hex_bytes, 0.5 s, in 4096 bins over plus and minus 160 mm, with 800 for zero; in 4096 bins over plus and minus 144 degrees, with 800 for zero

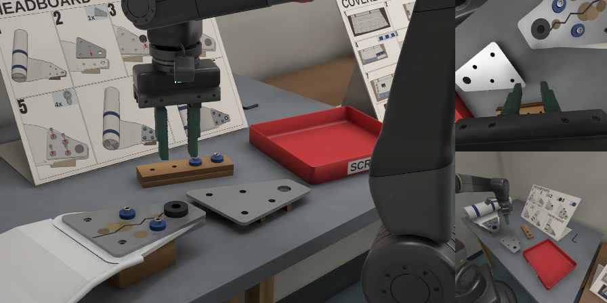R -66 423 972, 0 100 1, -96 1 -27, 30. Base. Camera 530, 0 40 92, 100 -1 0

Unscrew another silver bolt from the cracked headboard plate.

C139677C0800804B3EB92800800800
